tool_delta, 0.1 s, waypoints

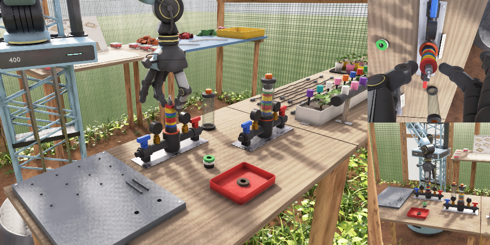R -47 310 938, 0 100 0, -72 0 69, 39, tips 0 -33 176, 30 100 174, 0 29 177, -30 99 174. Camera 459, -1 37 93, 100 2 0

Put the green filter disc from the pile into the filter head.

R500500496500500500504t500497500i500519488m500503500r500517490
